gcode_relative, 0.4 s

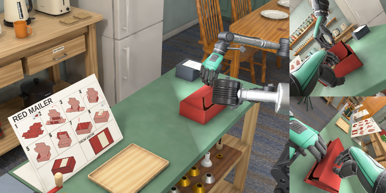R 527 -51 956, 0 0 -100, 14 99 0, 11, tips 16 34 124, 21 59 125, 4 60 125, -12 60 122, -28 62 110. L 436 -33 891, 50 -5 -87, -86 9 -50, 52, tips 15 -13 124, 21 -80 125, 4 -81 125, -12 -81 122, -28 -83 109. Base. Camera -76 1454 1805, 47 -72 -50, -83 -55 1

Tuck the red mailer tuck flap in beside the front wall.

T1 G91 G1 X-7.7 Y1.3 Z-11.3 A0.0 B0.0 C0.0 S11.2
T2 G91 G1 X-3.9 Y0.2 Z-1.7 A-0.6 B-4.6 C0.0 S53.4
